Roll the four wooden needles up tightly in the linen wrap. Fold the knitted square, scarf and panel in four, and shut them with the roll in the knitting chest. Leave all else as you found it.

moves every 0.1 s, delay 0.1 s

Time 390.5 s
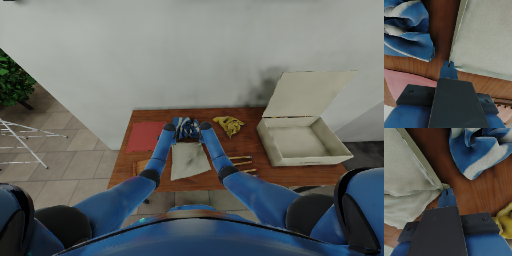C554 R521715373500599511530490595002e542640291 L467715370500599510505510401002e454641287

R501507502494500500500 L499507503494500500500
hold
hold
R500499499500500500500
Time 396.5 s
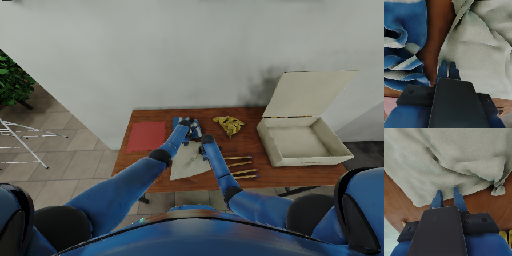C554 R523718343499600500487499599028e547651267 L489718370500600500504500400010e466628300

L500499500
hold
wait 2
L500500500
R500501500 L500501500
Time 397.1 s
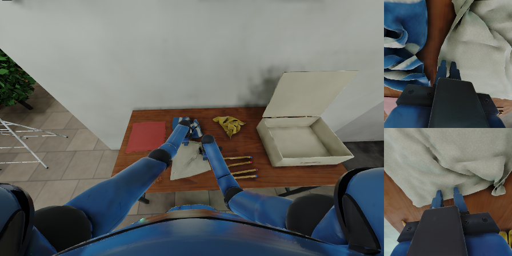C554 R523718343499600500487499599028e547651267 L489718370500600500504500400012e466628300

R500502500 L500501500
R500502500 L500502499
R501502499
R502501497 L500502500
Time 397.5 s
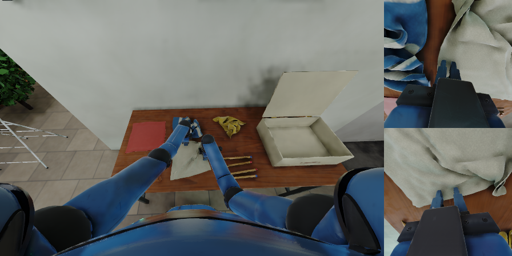C554 R523718344500600501487499599028e547651267 L489718371500600500504500400012e466627301

R503501495500502500500 L500503500
R504502494500503500500
R505502493499503500500 L499502499
R505502491499503500500
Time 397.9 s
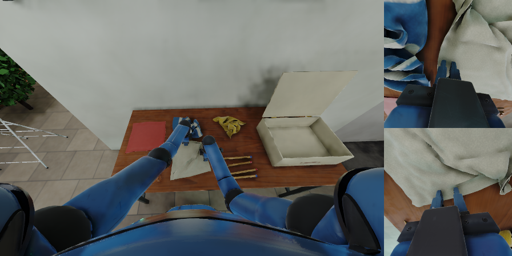C554 R524718342500600501490499600028e548652266 L489718371500600500504500400012e467627302

R506502490500503500500 L500501499
R506502490500504499500
R506502490500504500500
R506502490499503500500
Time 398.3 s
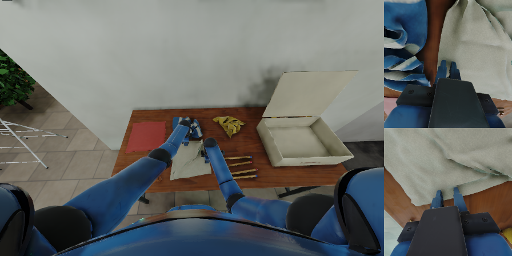C554 R527718337500600501496499600028e550653260 L489718371500600500504500400012e466627301

R507502490499503500500 L500502499
R506502490500504500500
R506502490500504500500
R506502491500503500500
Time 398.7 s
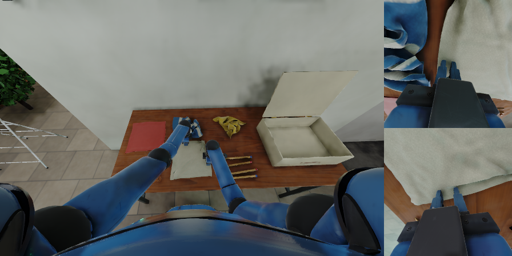C554 R530718333500600501501499600028e551654256 L489718371500600500504500400012e466627301

R505502493500502500500 L500501499
R503502494499502500500
R502502496
hold
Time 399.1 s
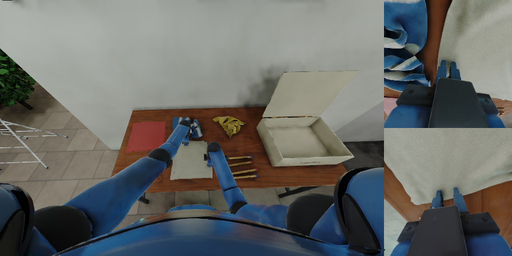C554 R531718331500600500504500600028e552654254 L489718371500600500504500400012e466627301

hold
R501494499 L499496500
R502486499 L498489500
R505477501 L497481500
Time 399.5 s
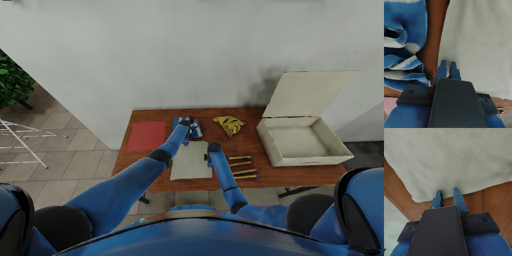C554 R531715330500600500504500600028e552654253 L488716370500600500504500400012e466629299

R511473502500499500500 L494477499500500500503
R524479505500498500500 L486476499
R536488508500497500500 L478479499500500500506
R542494510500497500500 L472484500
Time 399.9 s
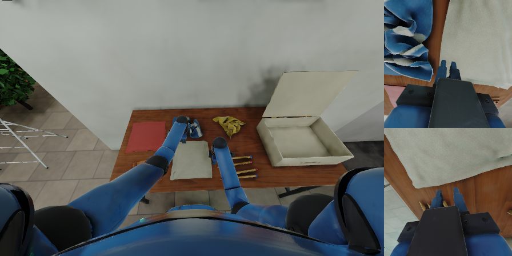C554 R541706333499600500501500600028e553654254 L483706370500600500504500400018e462634294

R543496511500497499500 L469488500500500500503
R543497511500497499500 L468490500
R543497510500496499497 L468490500500500500503
R543498510500496499500 L469490499
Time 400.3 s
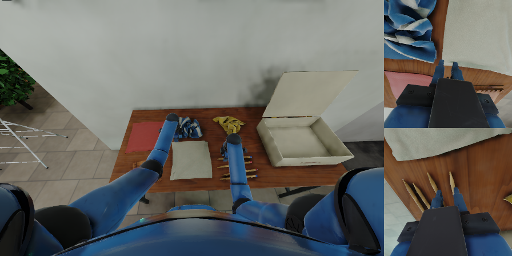C554 R560705337500600500496500600028e555653258 L469701370500600501504501400024e455638291

R541501509500497500500 L469490499500500500503
R534511506500498500500 L471491499
R525520504 L475492500
R516521502 L480494500
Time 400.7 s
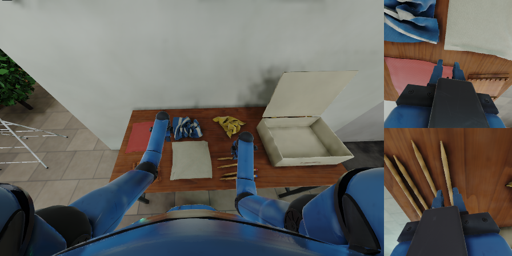C554 R575709341499600500493500600025e558652263 L456697370501600501504501400027e450639290

R510517501 L486495500
R505513500 L492497499
R501511500
R500508500 L500500500
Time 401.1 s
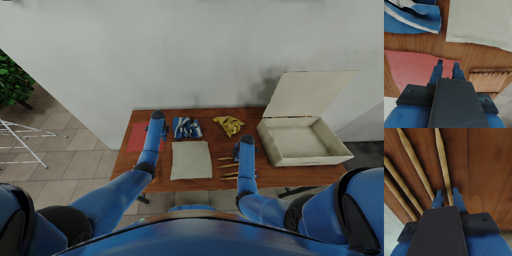C554 R578715341500600500493500600025e559652263 L452696370501600501504501400027e449639289

R499505500
R499503500
hold
hold
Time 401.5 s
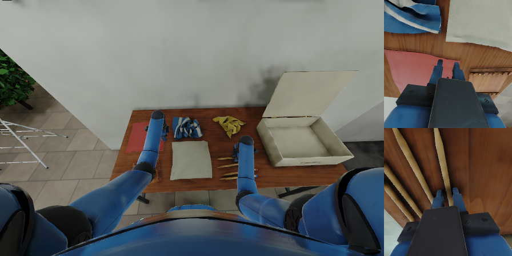C554 R578717341500600500493500600025e559652264 L452696370500600501504501400027e449639290

R500499500500500500483
hold
hold
hold
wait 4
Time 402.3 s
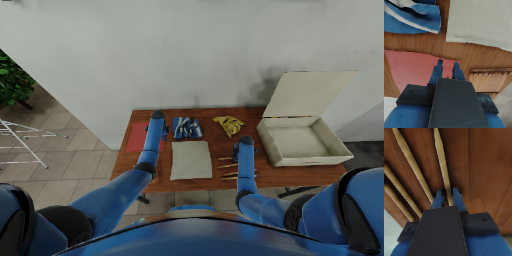C554 R578717341500600500493500600013e559652264 L452696370500600501504501400027e449639290

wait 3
R500500499500500500497
R500500499500500500497
R500500500500500500497
R500500500500500500497
R500500500500500500497
R500500500500500500497
R500500500500500500497
R500500500500500500497
R500500500500500500497
R500500500500500500497
R500498500500500500497
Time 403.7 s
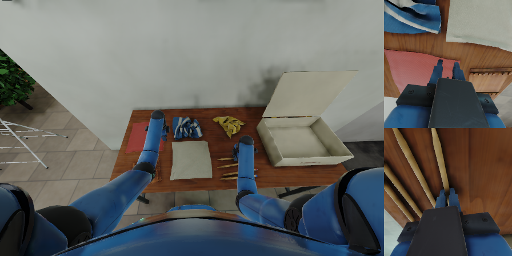C554 R578717341500600500493500600011e559652264 L452696370500600501504501400027e449639290

R500492500500500500497
R499484500501500500497
R494477500500500500497
R487474502500500500497
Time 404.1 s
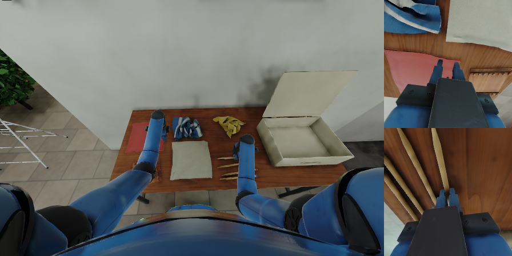C554 R577711341500600500493500600011e559652263 L452696370500600501504501400027e449639290

R474481506500500500497
R461492508500500500497
R456498510500501500497
R456499510500501500497
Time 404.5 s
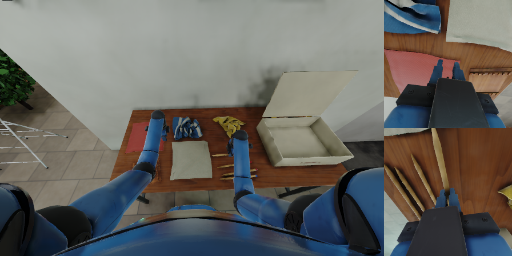C554 R562706344500600501494499600011e556652264 L452696370500600501504501400027e449639290

R456499509500500500497
R456499509500500501497
R456499510500501501497
R456500510500501501497
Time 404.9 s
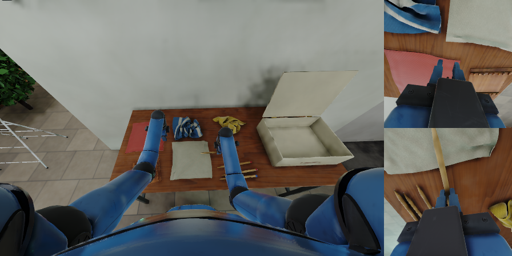C554 R542706348500600500494500600011e551651269 L452696370500600501504501400027e449639290

R456499510500500500497
R455499509500500500497
R456499509500501501497
R456499509500501501497
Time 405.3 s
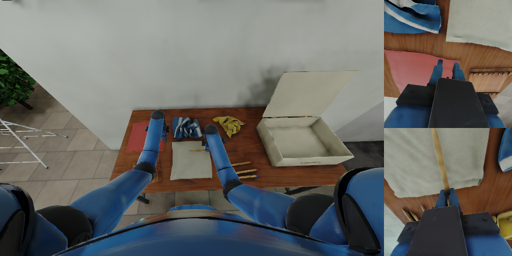C554 R523706353500600500495500600011e545648276 L452696370500600501504501400027e449639290

R456499510500500501497
R457502509500500500497
R464509507500500500504
R472516504
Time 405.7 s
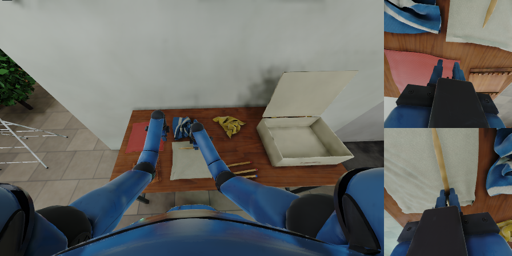C554 R505708356501600500495500600011e537643284 L452696370500600501504501400027e449639290

R482518502
R491517500
R496512499
R499508499
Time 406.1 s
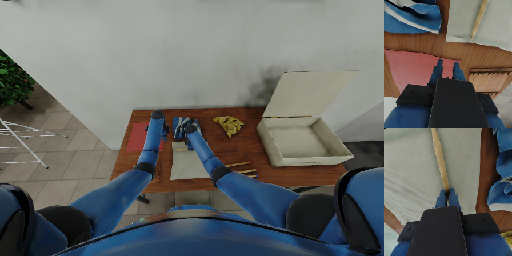C554 R499715357500600500495500600011e534641286 L452696370500600501504501400027e449639290

R500505500
R500504500
hold
R500500500500500500510
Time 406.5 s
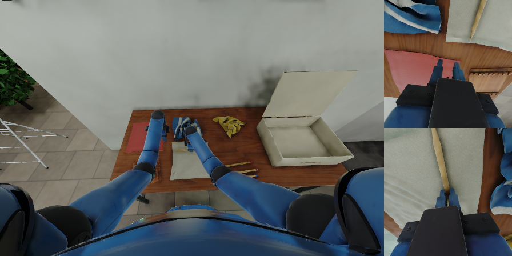C554 R499717357500600500495500600011e533641287 L452696370500600501504501400027e449639290

R501499500500500500506
hold
R500500499
hold
hold
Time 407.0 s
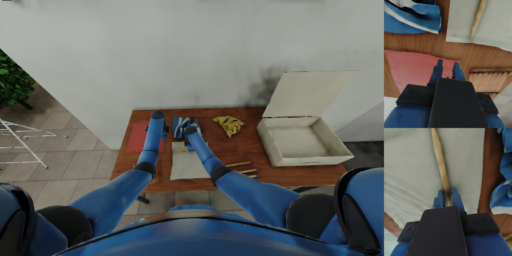C554 R499717357500600500495500600017e533641287 L452696370500600501504501400027e449639290

hold
hold
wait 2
R500492500
R501483500
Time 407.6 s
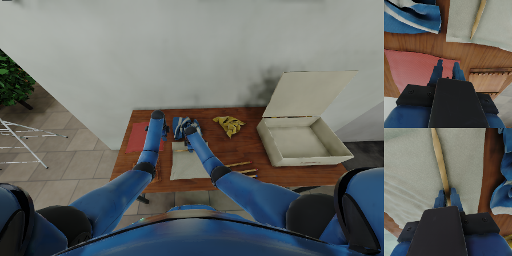C554 R499716357500600500495500600017e533641286 L452696370500600501504501400027e449639290

R506476498
R514474494
R526481489500499500500
R538491484500498500503
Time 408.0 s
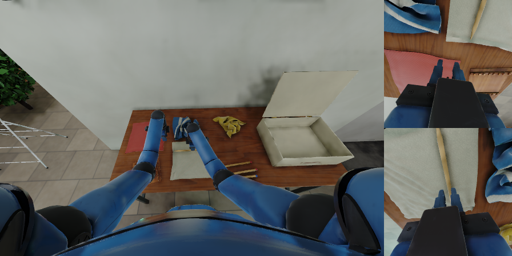C554 R505706354500600500495500600017e538645281 L452696370501600501504500400027e449639290

R543497482500498500500
R544499482500498500504
R544500483500498500500
R543499482499498499503
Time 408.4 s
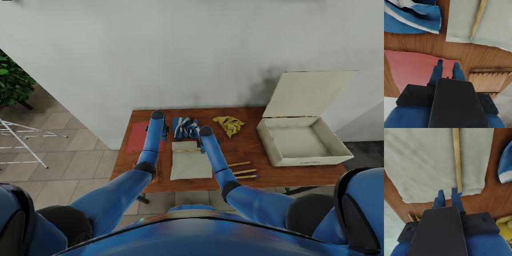C554 R524705347499600501492499600021e547650270 L452696370500600501504501400027e448639290

R542499482499498499500
R543499483500498500500
R543499483500498500500
R543499482500498499500
